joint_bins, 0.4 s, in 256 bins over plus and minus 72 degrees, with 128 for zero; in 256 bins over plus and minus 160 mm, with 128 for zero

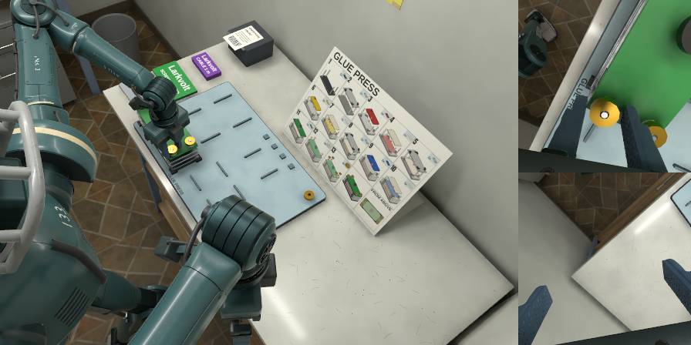R joints 147 22 -115 84 -39 98 -127, 404 -103 437, 0 0 -100, 0 100 0, 110. L joints 35 112 -54 135 -88 66 164, 252 409 105, 0 0 -100, 70 72 0, 35. Torso joints 390. Base. Camera 394 -297 1054, 7 54 -84, 100 -8 4

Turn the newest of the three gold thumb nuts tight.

128 128 128 128 128 128 128 255 128 128 128 128 128 128 128 48 128 128 128 128
